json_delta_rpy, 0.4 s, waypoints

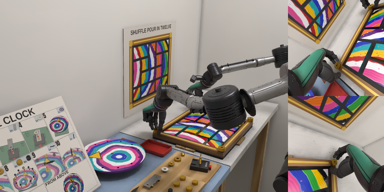R 590 -217 46, 3 -2 -100, 88 -47 3, 36, tips 17 20 125, 24 70 126, 6 72 126, -10 40 65, -21 39 58. L 597 124 44, 2 -2 -100, -84 55 -2, 36, tips 11 -21 124, 24 -72 125, 6 -71 125, -10 -40 65, -21 -39 59. Base. Camera 7 1138 574, 51 -80 -32, -84 -55 1

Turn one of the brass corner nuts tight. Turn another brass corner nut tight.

{"right": {"position": {"x": 1.2, "y": 0.6, "z": -1.2}, "rotation": {"roll": 0.1, "pitch": 0.1, "yaw": 0.1}, "grip": 0.36, "thumb": {"thumb_x": -2.1, "thumb_y": 1.2, "thumb_z": -0.2}, "index": {"index_x": 0.0, "index_y": 0.7, "index_z": 0.0}, "middle": {"middle_x": 0.2, "middle_y": -0.2, "middle_z": -0.4}, "ring": {"ring_x": 0.0, "ring_y": 0.0, "ring_z": 1.1}, "little": {"little_x": 0.1, "little_y": 0.0, "little_z": 1.0}}, "left": {"position": {"x": 1.4, "y": -0.4, "z": -0.5}, "rotation": {"roll": 0.0, "pitch": 0.1, "yaw": 0.1}, "grip": 0.35, "thumb": {"thumb_x": 4.7, "thumb_y": -1.5, "thumb_z": 0.5}, "index": {"index_x": -0.9, "index_y": 0.6, "index_z": -0.3}, "middle": {"middle_x": -0.1, "middle_y": -0.7, "middle_z": 0.0}, "ring": {"ring_x": 0.0, "ring_y": 0.0, "ring_z": 1.0}, "little": {"little_x": 0.4, "little_y": 0.1, "little_z": 0.4}}, "base": {"forward": 0.6, "left": -0.2, "turn_left": 0.0}}
